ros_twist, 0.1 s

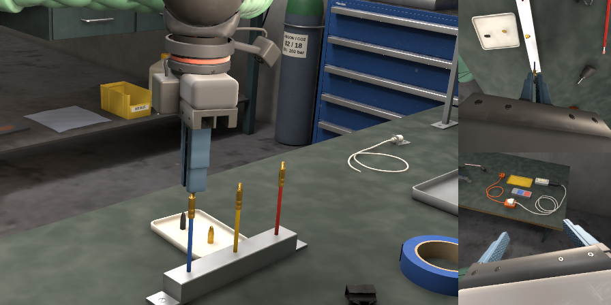R 869 -27 1157, 38 68 -63, 92 -31 22, 110. L 621 793 943, 0 0 -100, 90 43 0, 7. Camera 1296 867 1220, -94 -5 -34, -8 99 6

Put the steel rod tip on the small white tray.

right_twist: {linear: {x: -0.002, y: -0.004, z: 0.001}, angular: {x: 0.00, y: 0.00, z: 0.00}}
right_gripper: {position: 0.110}
left_twist: {linear: {x: 0.004, y: 0.006, z: 0.001}, angular: {x: 0.01, y: 0.01, z: 2.09}}
left_gripper: {position: 0.000}
